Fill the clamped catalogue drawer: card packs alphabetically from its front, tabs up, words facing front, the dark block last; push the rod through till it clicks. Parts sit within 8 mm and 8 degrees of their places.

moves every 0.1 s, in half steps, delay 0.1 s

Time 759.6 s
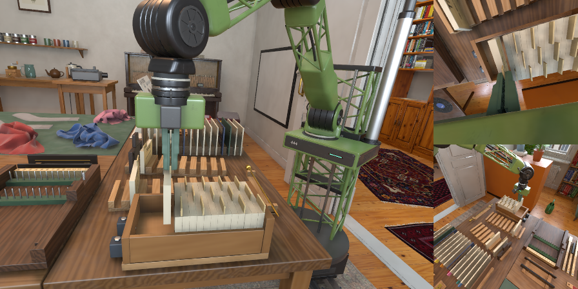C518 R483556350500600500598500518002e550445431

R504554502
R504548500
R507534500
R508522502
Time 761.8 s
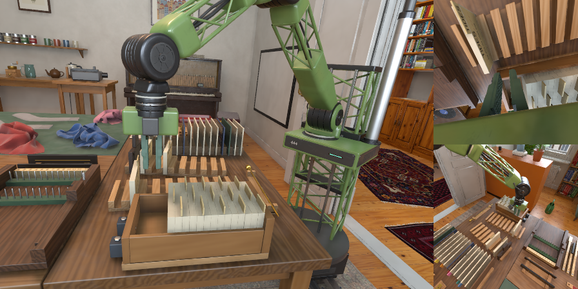C518 R465564379500600500598500521016e538442447

R442508582
R447506575500498500500
R460506557
R475502536
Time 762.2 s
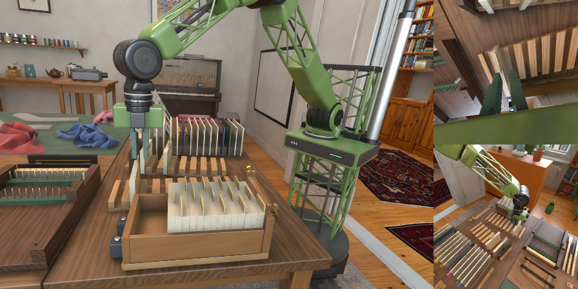C518 R455565393500600500597500523016e532441454

R491500515
hold
hold
hold
hold
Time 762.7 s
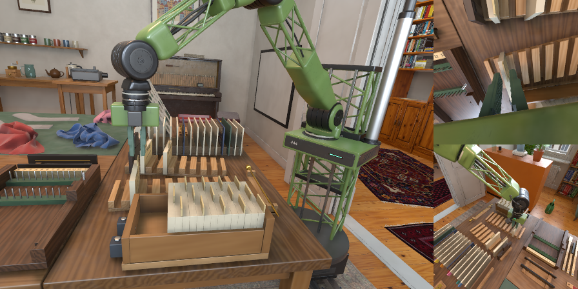C518 R453565397500600500597500523016e530441456

R498514501
R497526502
R497530502
R500520500
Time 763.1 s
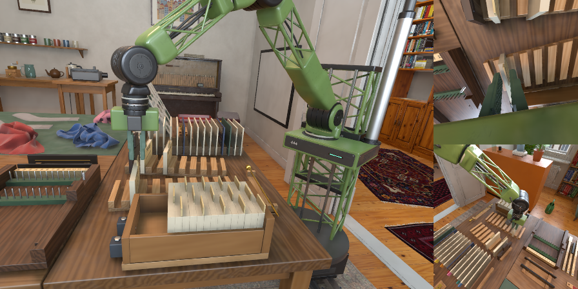C518 R452570397500600500597500523016e529443456

R500510500
R500504500
hold
R500500500500500500484
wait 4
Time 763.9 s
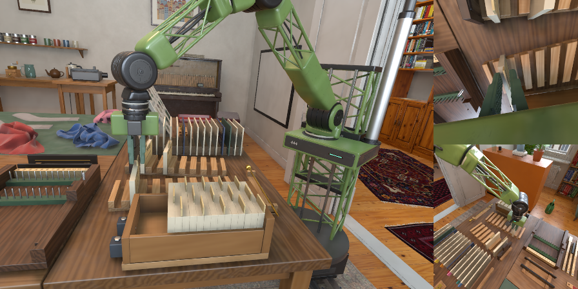C518 R452571397500600500597500523016e528443455

hold
hold
hold
hold
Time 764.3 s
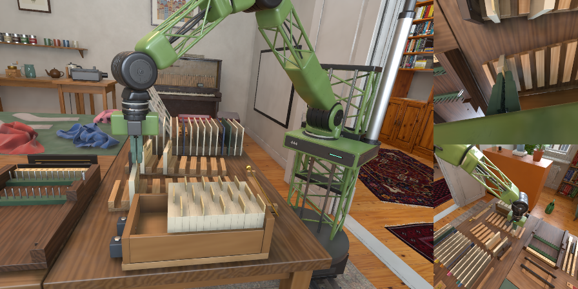C518 R452571397500600500597500523002e528443455

hold
R500492500
R500476500
R500450500
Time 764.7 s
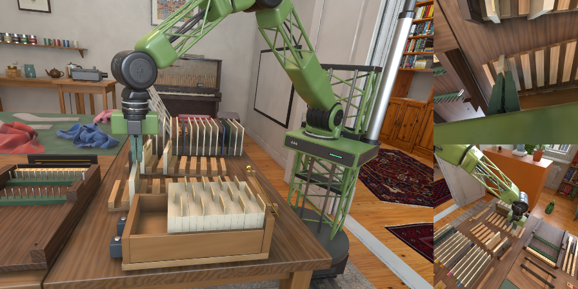C518 R452570397500600500597500523002e529443455

R502420499
R509408488
R522410468
R538432444500502500500
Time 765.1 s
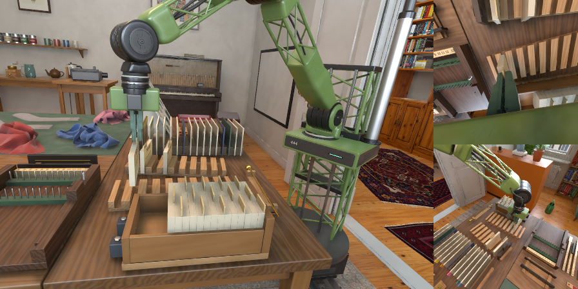C518 R453553395500600500597500523002e533437458

R553460425500504500500
R560480414
R562490410500502500500
R561490411500504500500
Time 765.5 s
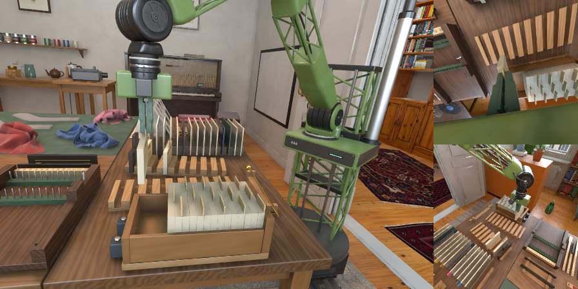C518 R467545376500600500598500520002e543435449

R560490414
R550492429499502498500
R535492450
R518496472
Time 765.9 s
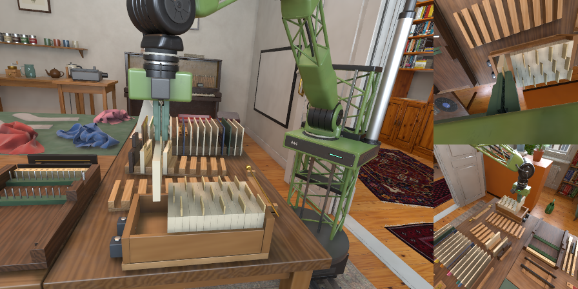C518 R477543361500600500598500519002e549437441

R507500489500502500500
hold
hold
hold
hold
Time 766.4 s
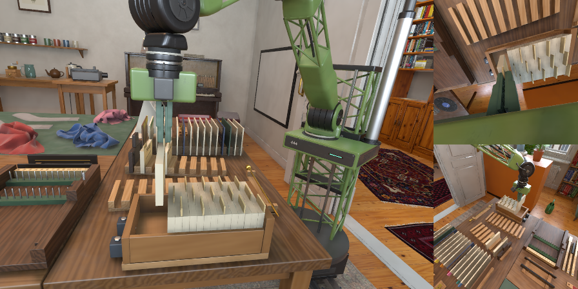C518 R478543360500600500598500518002e550437440

R500512500
R501528502
R500548500
R500560500
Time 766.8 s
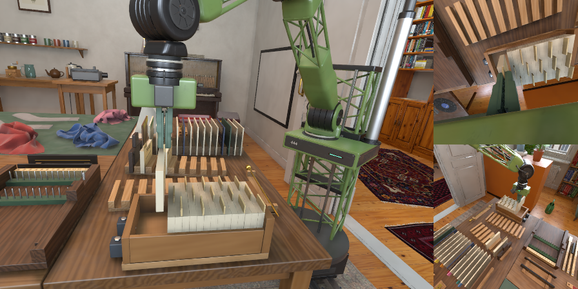C518 R478549360500600500598500518002e549439439

R501566502
R501562502
R503556501
R504548500
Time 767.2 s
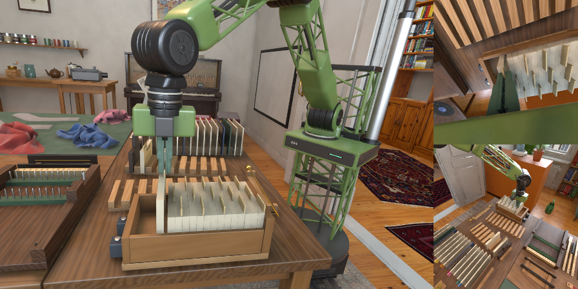C518 R478562360500600500598500518002e546444436

R507534500
R508522502
R506512501
R503504501500500500510
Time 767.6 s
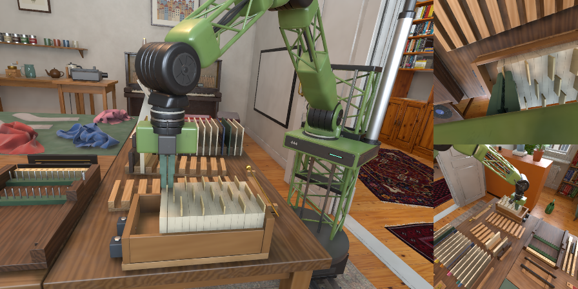C518 R480568360500600500598500518002e546445435

hold
R500502500
hold
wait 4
R500486500
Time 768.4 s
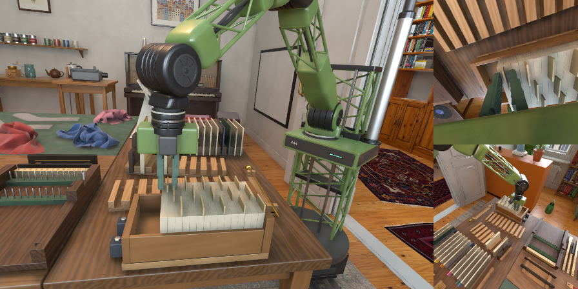C518 R480568360500600500598500518016e546445435

R497472507
R483468534500502500500
R467478565500504500500
R457490587500504500500
